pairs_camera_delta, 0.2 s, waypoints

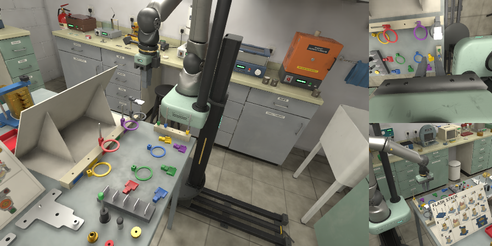R -150 -156 763, -15 80 58, 31 -52 80, 18. Base. Camera 591, 14 -80 -58

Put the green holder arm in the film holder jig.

position x=+26 y=+31 z=+42 rotation rx=+0.1 ry=+0.1 rz=-0.1 | base forward=+0 left=+0 turn_left=+0.0
